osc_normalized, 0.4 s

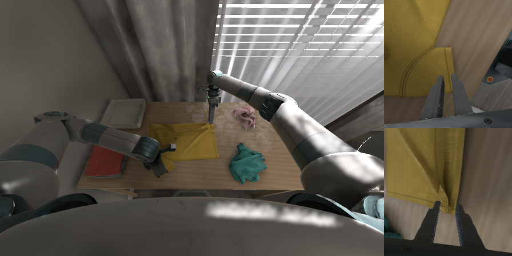R 609 -121 804, -42 1 -91, 91 0 -42, 32. L 298 152 808, 0 0 -100, -84 -55 0, 16. Base. Head 0 57. Camera 126 0 1470, 54 0 -84, 0 -100 0

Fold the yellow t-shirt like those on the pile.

[-0.085, 0.014, -0.073, -0.008, 0.191, -0.002, 0.72, 0.001, 0.002, -0.001, 0.000, 0.000, 0.000, 0.75, 0.000, 0.000, 0.000, 0.000, 0.000]
